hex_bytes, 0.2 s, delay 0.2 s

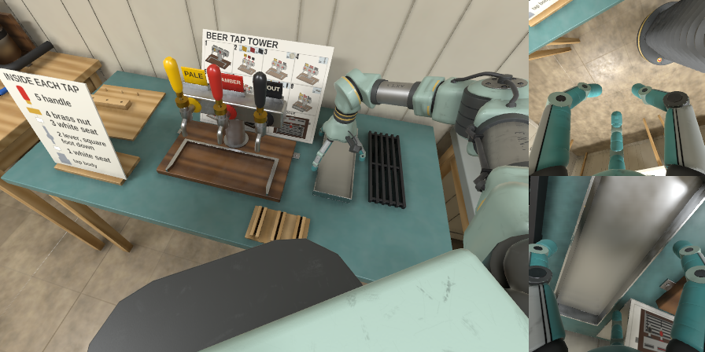R 217 614 531, 0 100 0, -96 0 27, 142, tips 0 -92 140, 77 44 142, -77 44 142. L -453 260 142, 0 100 0, 99 0 -16, 50, tips 0 33 147, 28 -17 146, -28 -17 147. Base. Head -19 54. Camera 650, 0 81 58, 100 0 0

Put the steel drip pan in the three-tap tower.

7FE80380E800800800000800800800800800800800800800800800800800800800A6B800800800800800800800800800800800800800800
